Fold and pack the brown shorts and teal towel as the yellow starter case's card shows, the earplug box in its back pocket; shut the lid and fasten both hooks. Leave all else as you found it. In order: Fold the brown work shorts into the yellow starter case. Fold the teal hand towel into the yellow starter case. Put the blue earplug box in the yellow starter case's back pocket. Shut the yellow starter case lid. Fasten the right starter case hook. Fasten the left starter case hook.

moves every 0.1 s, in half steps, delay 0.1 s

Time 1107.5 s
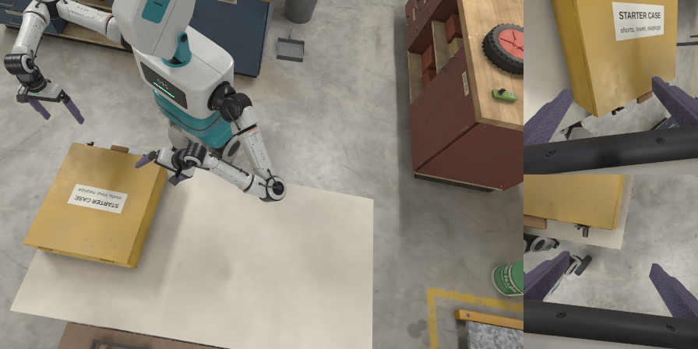C565 R334781428511599491402513516128e329719509 L428780374439579509422439513128e533763355

R474480501502500493500e495512488 L539472496500502494500
R482486500502500496500e492534488 L529478496500500494500
R486494502500500497500e492544488 L519484497500500494500
R491498502e496530495
R497500503e499512498 L502498499
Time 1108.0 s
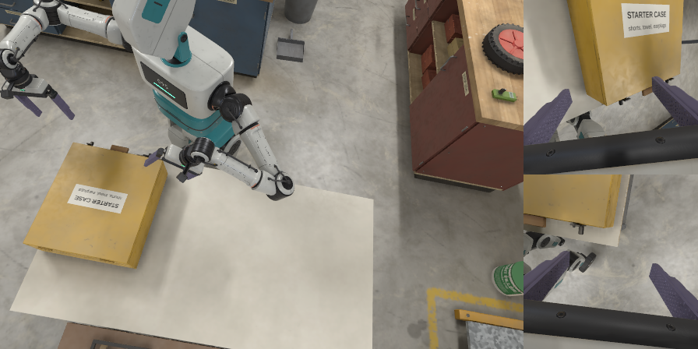C565 R328777429517598492403518516128e327725507 L436773373444582509419443513128e539755355

hold
L500500500
hold
hold
hold
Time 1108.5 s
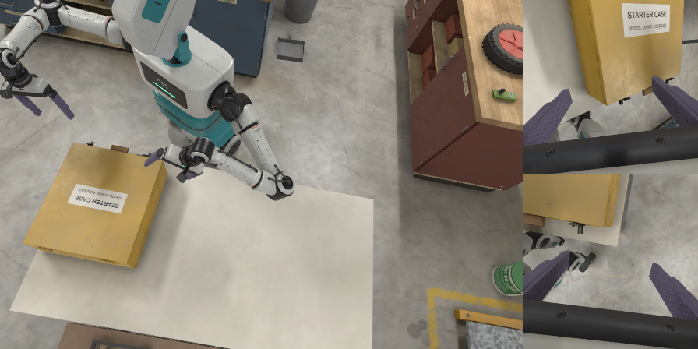C565 R328777429516598492403517516128e327726507 L437773373444582510419443513128e539755355

hold
hold
hold
hold
hold
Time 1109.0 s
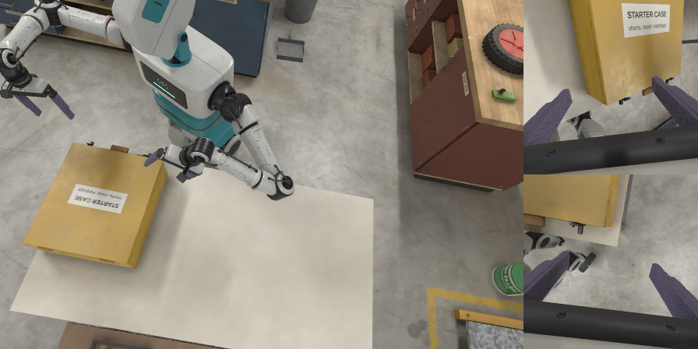C565 R328777429516598492403517516128e327726507 L437773373444582510419443513128e539755355

done
